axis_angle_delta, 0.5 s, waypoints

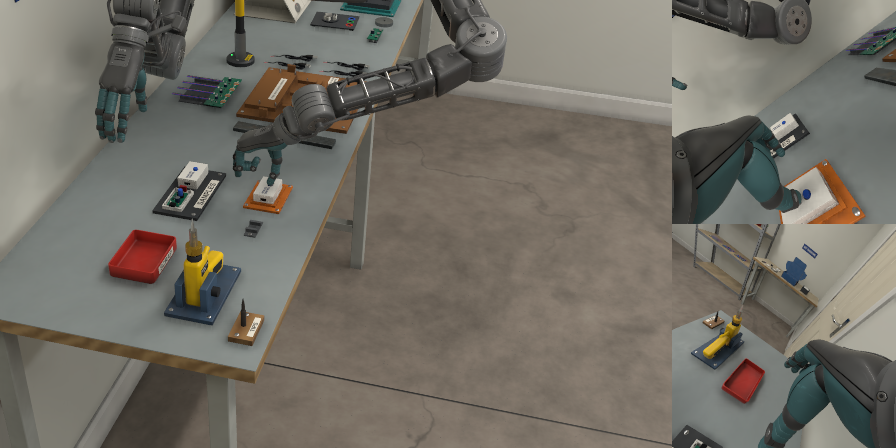R 609 -184 1038, 0 0 -100, 100 0 0, 96, tips 15 -12 123, 21 106 124, 4 106 125, -13 107 122. L 444 3 853, 0 -11 -99, 2 99 -11, 35, tips 15 -12 124, 15 -81 126, 6 -44 74, -10 -40 66. Base. Camera 1992 475 1869, -80 -15 -57, -22 98 4

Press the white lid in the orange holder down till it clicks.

right position: 0.0 0.0 0.0
left position: 0.2 -0.8 -0.8; rotation: -1.00 0.08 0.02 1.7; gripper: 3.5; thumb: 0.0 0.0 0.0; index: 0.0 -0.1 0.0; middle: 0.0 0.0 -0.1; ring: 0.0 0.0 0.0
base: 0.1 0.0 0.0
